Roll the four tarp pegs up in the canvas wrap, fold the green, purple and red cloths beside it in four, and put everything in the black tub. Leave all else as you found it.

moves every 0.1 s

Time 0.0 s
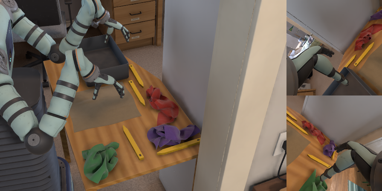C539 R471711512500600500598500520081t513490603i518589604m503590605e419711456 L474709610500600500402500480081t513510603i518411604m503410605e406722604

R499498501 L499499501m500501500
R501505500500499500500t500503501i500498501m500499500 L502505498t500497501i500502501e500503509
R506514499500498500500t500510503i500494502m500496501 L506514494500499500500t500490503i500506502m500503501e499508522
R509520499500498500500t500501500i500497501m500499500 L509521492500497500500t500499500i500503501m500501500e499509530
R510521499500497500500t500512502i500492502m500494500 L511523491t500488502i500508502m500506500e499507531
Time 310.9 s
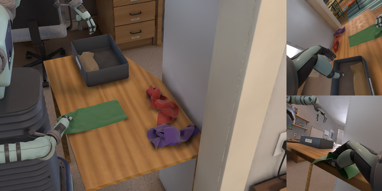C539 R420766537495556583569442543001t512532604i518545605m504546605e341739469 L437704625500600500417500556050t512492605i518429605m503429605e369659693

R500499500500498501500t501491501i500511500m500509500
R500499501500498501500t500493500i500507500
R499499502500497501500
R498499503499496500500t499495500
R498499504499496500500
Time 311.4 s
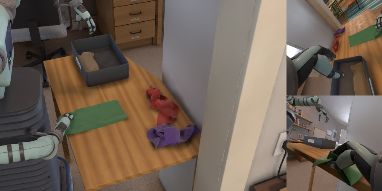C539 R419766538489557582567443548016t513526604i518555605m504555605e344739467 L437704625500600500417500556050t512492605i518429605m503429605e369659693

R498499505499496500500t499495501
R498499507499496500500
R497499509499496500500t499495501
R496500510499496500500t498495501
R495500511499496500500
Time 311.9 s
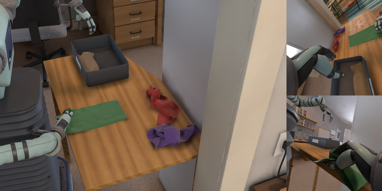C539 R418766543483558580563444554017t514525604i518555605m504555605e348740465 L437704625500600500417500556050t512492605i518429605m503429605e369659693

R495500512499496500500
R495500513499496500500t498494501
R494499515499495500500t497494501
R494499514499496500500
R496500509t497494501
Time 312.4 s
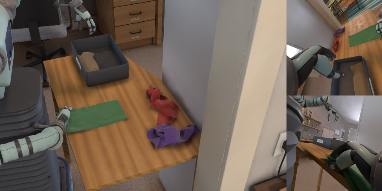C539 R415766549477559577559446560017t513525604i518555605m504555605e352741466 L437704625500600500417500556050t512492605i518429605m503429605e369659693

R498500503500499500500t497494501
hold
Rt497493501
hold
R500500496501502499500
R501500491502504498500t497493502
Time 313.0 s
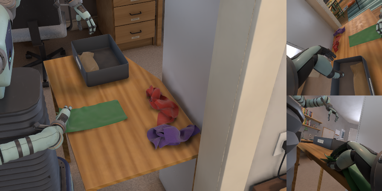C539 R415766549477559577559445559017t514525604i518555605m504555605e351741466 L437704625500600500417500556050t512492605i518429605m503429605e369659693

R502500488502505498500t496493502
R502500488502505499500t497495501
R502499491502505499500t499500500
R501499492502505498500t501504499
R500499494502505498500t502505499
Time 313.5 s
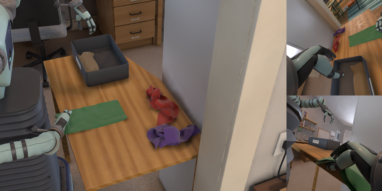C539 R417766544486557581563441552023t511519606i518555605m504555605e346740468 L437704625500600500417500556050t512492605i518429605m503429605e369659693

R500499496501505499500t502507499i500498500m500498500
R500498497501503499500t501508499i500499500m500499500
Rt501512497i500496499m500498499
R498499498t501516495i499492498m500496499
Rt501516494i499492497m500496498
